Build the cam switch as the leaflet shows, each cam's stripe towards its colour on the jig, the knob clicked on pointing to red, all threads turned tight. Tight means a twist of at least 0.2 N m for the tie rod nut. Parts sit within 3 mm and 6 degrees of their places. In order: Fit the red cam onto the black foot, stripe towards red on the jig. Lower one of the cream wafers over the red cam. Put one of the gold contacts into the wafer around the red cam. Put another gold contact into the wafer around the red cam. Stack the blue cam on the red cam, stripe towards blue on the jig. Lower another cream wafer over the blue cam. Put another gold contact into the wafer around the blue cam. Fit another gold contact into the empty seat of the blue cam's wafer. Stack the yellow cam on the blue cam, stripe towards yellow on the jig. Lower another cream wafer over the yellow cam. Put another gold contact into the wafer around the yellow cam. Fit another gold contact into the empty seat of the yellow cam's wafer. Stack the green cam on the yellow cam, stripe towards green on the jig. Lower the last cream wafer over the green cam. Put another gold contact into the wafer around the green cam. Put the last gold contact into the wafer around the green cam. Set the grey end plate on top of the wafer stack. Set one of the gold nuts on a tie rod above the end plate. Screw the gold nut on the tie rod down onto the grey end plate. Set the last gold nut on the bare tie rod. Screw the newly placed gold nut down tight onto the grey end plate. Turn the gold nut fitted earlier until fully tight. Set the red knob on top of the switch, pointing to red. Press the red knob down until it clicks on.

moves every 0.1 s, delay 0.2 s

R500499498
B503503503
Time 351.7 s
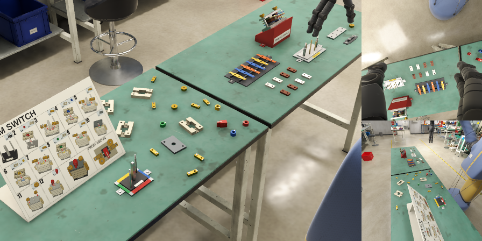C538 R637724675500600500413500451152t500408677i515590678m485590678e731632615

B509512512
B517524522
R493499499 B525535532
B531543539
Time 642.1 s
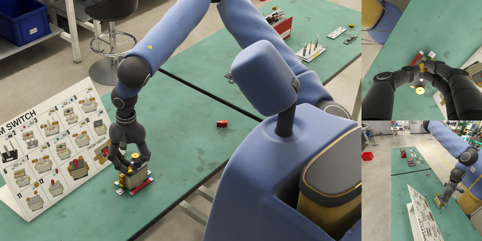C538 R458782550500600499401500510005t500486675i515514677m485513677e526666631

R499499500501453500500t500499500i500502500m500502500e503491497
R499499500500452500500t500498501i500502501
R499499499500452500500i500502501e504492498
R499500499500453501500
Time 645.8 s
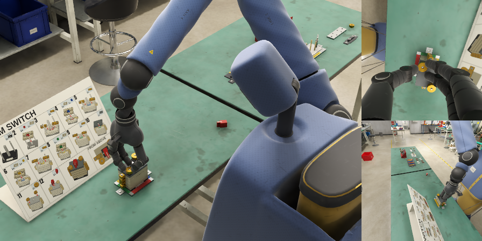C538 R458781550500600500418500557013t500481676i515517678m485517678e533629600

R500504498500515500500t500502500i500498500m500499500
R499501498501533500500t500504498i500496498m500497499e496508508
R499500498501545500500i500497499
R499500498500549500500t500505498m500496499e496511512
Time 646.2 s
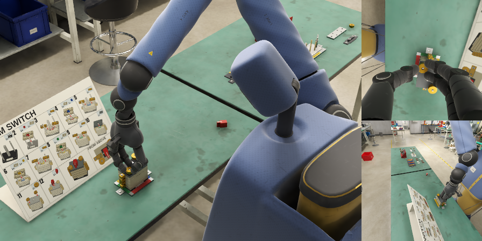C538 R458783550500600500423501564010t500483676i515515678m485516678e532630601

R499501498500550500500t500504499
R499500498500550500500
R499500499500550499500e497513513
R499501499500550499500
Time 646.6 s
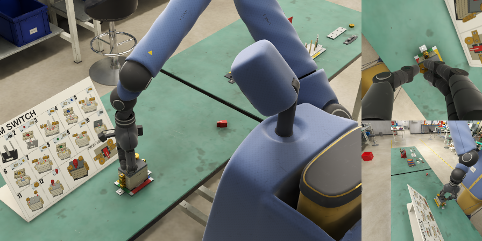C538 R458783549500600500481500598007t500485675i515513677m485515678e531634606

R499501499501550500500
R500501499501550500500e497513512
R500501499500549500500t500502499i500498499
R500501499500549499500e497513512
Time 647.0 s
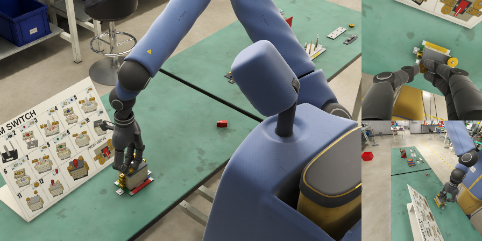C538 R457783550500600500553500585007t500485676i515513678m485515678e530639611

R500501500500550499500
R500501500500550499500i500498500m500496499e497513511
R500501499500550500500
R501501499501550500500
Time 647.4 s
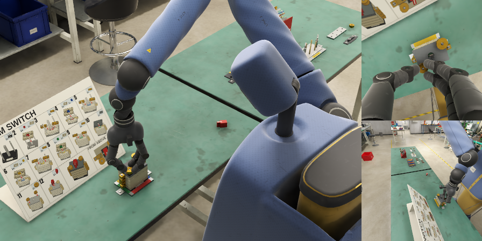C538 R457783550500600499596500528007t500485675i515513677m485515678e529644616

R501501499501550499500e496513509
R500501499500550499500
R500501499500550500500e499512510
R501501499500550500500
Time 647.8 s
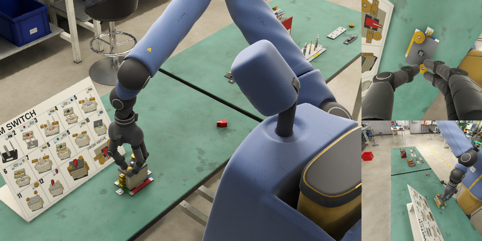C538 R457783551500600500590500456007t500484675i515513677m485515678e528649620

R501501499500550500500e498512509
R501501499500550500500
R501501499500550499500
R501501499500549499500e497512507
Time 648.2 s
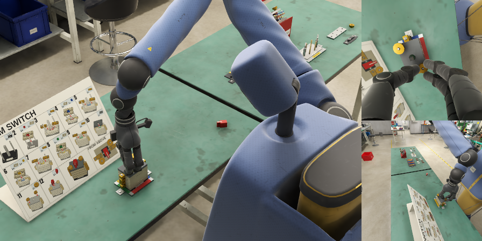C538 R457783551499600500537500407007t500485675i515513678m485514678e528654623

R501501498500548500500
R501501498501548500500
R501501498500548499500e497511506
R501501498500548499500
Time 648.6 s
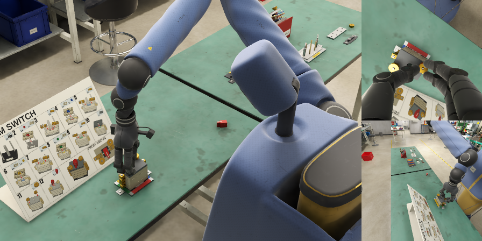C538 R458783551499600500466499406006t500485675i515513678m485514678e527658627

R501501498500548500500
R500501498501547500500e497511505
R500501498500547500500
R500501497500545499500e497510504
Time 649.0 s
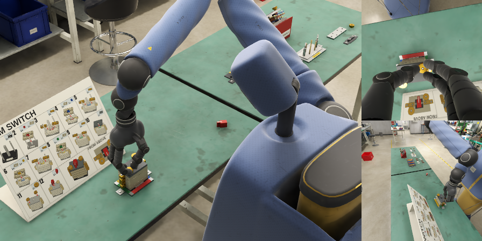C538 R458783551500600500413500451006t500484675i515513678m485514678e526663629

R500502498500529499500
R500501498501511500500
hold
hold
